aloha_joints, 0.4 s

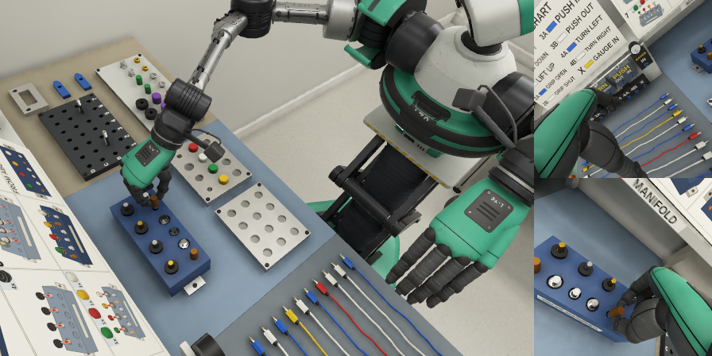R joints 94 47 -87 82 64 -62 41, 658 -233 88, -1 0 -100, 100 0 -1, 4, tips 15 32 124, 16 58 126, 6 44 65, -10 42 58, -22 41 53. L joints 104 55 -61 116 76 -100 55, 475 181 296, 0 0 -100, -100 0 0, 96, tips 15 12 123, 21 -106 124, 4 -106 125, -13 -107 122, -28 -104 102. Torso joints 235. Base. Camera 815 157 727, -47 -37 -80, -74 66 13
[1.812, 0.963, -1.061, 2.028, 1.322, -1.747, 0.965, 1.00, 0.015, 0.012, 0.123, 0.021, -0.106, 0.124, 0.004, -0.106, 0.125, -0.013, -0.107, 0.122, -0.028, -0.104, 0.102, 1.648, 0.816, -1.511, 1.438, 1.123, -1.075, 0.719, 0.05, 0.015, 0.032, 0.124, 0.016, 0.058, 0.126, 0.006, 0.044, 0.065, -0.010, 0.042, 0.058, -0.022, 0.041, 0.053, 0.235, 0.000, 0.000, 0.000]

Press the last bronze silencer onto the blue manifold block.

[1.811, 0.964, -1.061, 2.028, 1.322, -1.747, 0.964, 1.00, 0.015, 0.012, 0.123, 0.021, -0.106, 0.124, 0.004, -0.106, 0.125, -0.013, -0.107, 0.122, -0.028, -0.104, 0.102, 1.642, 0.813, -1.512, 1.427, 1.120, -1.066, 0.716, 0.00, 0.015, 0.038, 0.123, 0.017, 0.052, 0.124, 0.006, 0.044, 0.066, -0.010, 0.041, 0.059, -0.021, 0.041, 0.053, 0.235, 0.000, 0.000, 0.000]
